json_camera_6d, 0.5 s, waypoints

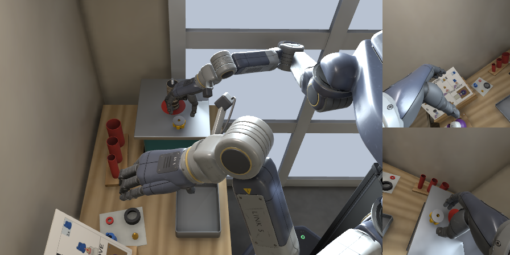R -33 -56 1243, -8 72 69, -98 -20 9, 58, tips 15 10 125, 24 83 126, 6 82 126, -10 41 59, -22 41 53. L -59 105 672, -11 53 84, 99 16 2, 96, tips 15 12 123, 21 -106 124, 4 -106 125, -13 -107 122, -28 -104 102. Base. Camera 1163, 1 -64 -77
{"right": {"position": [-0.033, -0.056, 1.243], "rotation": [-0.201, 0.670, -0.715, -0.976, -0.199, 0.088], "gripper": 0.058, "thumb": [0.015, 0.010, 0.125], "index": [0.024, 0.083, 0.126], "middle": [0.006, 0.082, 0.126], "ring": [-0.010, 0.041, 0.059], "little": [-0.022, 0.041, 0.053]}, "left": {"position": [-0.059, 0.105, 0.672], "rotation": [0.124, -0.833, 0.540, 0.987, 0.162, 0.023], "gripper": 0.096, "thumb": [0.015, 0.012, 0.123], "index": [0.021, -0.106, 0.124], "middle": [0.004, -0.106, 0.125], "ring": [-0.013, -0.107, 0.122], "little": [-0.028, -0.104, 0.102]}, "base": [0.000, 0.000, 0.000]}

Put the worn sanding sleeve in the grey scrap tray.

{"right": {"position": [0.026, -0.127, 1.259], "rotation": [-0.429, 0.299, -0.852, -0.841, -0.478, 0.256], "gripper": 0.066, "thumb": [0.015, 0.006, 0.125], "index": [0.024, 0.087, 0.126], "middle": [0.006, 0.087, 0.125], "ring": [-0.010, 0.040, 0.066], "little": [-0.022, 0.040, 0.058]}, "left": {"position": [-0.059, 0.105, 0.672], "rotation": [0.124, -0.832, 0.541, 0.987, 0.162, 0.022], "gripper": 0.096, "thumb": [0.015, 0.012, 0.123], "index": [0.021, -0.106, 0.124], "middle": [0.004, -0.106, 0.125], "ring": [-0.013, -0.107, 0.122], "little": [-0.028, -0.104, 0.102]}, "base": [0.000, 0.000, 0.000]}
